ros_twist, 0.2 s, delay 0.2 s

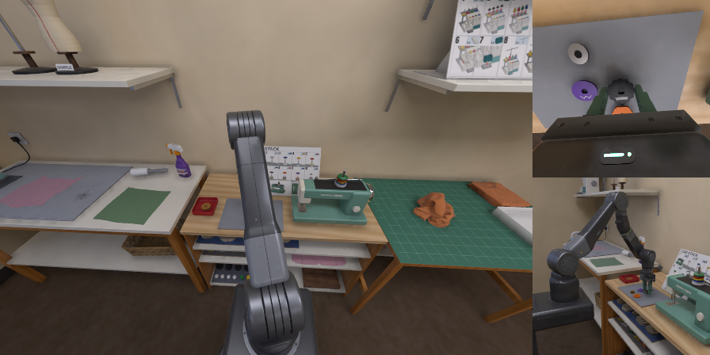R 573 83 38, -1 0 -100, 2 -100 0, 48. Base. Camera -81 7 777, 79 5 -62, 7 -100 0

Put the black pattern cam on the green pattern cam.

twist: {linear: {x: -0.002, y: -0.004, z: 0.233}, angular: {x: 0.00, y: 0.00, z: 0.00}}
gripper: {position: 0.038}
cmd_vel: {linear: {x: 0.000, y: 0.000}, angular: {z: 0.00}}
